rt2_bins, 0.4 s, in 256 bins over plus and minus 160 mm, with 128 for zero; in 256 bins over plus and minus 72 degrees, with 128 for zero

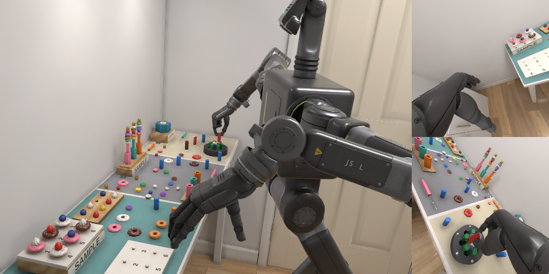R 109 -721 907, 1 1 -100, 98 22 1, 4, tips 15 33 124, 16 60 125, 7 45 63, -10 43 56, -22 42 51. L 276 437 1113, 0 0 -100, -100 0 0, 96, tips 15 12 123, 21 -106 124, 4 -106 125, -13 -107 122, -28 -104 102. Base. Camera 353 1010 1503, -10 -94 -33, -99 8 7

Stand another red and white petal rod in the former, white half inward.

0 128 126 126 128 128 128 255 128 128 128 128 128 128 128 128 128 128 128 128 128 128 128 128 128 128 128 128 128 0 128 128 128 128 128 128 128 128 128 128 128 128 128 128 128 128 128 128
